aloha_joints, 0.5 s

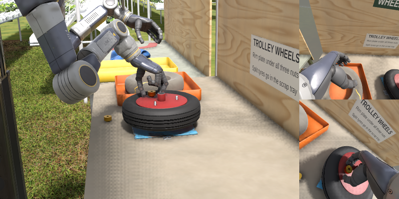R joints 30 29 -88 105 -3 -89 63, 418 -22 107, -1 -1 -100, 100 -3 -1, 36, tips 15 21 124, 24 72 125, 6 73 125, -10 40 64, -22 39 58. L joints 82 22 -45 107 61 -82 10, 460 312 241, 23 -64 -73, -96 -27 -6, 65, tips 15 -7 124, 21 -87 125, 4 -87 126, -13 -87 122, -28 -89 109. Torso joints 716. Base. Camera 290 -1254 457, 9 95 -29, 99 -11 -3
[1.425, 0.386, -0.791, 1.867, 1.068, -1.430, 0.182, 0.68, 0.015, -0.007, 0.124, 0.021, -0.087, 0.125, 0.004, -0.087, 0.126, -0.013, -0.087, 0.122, -0.028, -0.089, 0.109, 0.520, 0.509, -1.533, 1.840, -0.060, -1.552, 1.106, 0.37, 0.015, 0.021, 0.124, 0.024, 0.072, 0.125, 0.006, 0.073, 0.125, -0.010, 0.040, 0.064, -0.022, 0.039, 0.058, 0.716, 0.000, 0.000, 0.000]

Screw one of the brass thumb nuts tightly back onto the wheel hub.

[1.425, 0.388, -0.791, 1.867, 1.068, -1.430, 0.184, 0.67, 0.015, -0.007, 0.124, 0.021, -0.087, 0.125, 0.004, -0.088, 0.126, -0.013, -0.087, 0.122, -0.028, -0.089, 0.109, 0.796, 0.905, -1.738, 1.785, 0.850, -0.931, 0.066, 0.37, 0.015, 0.022, 0.124, 0.024, 0.073, 0.125, 0.006, 0.073, 0.125, -0.010, 0.040, 0.066, -0.022, 0.039, 0.059, 0.715, 0.000, 0.000, 0.000]
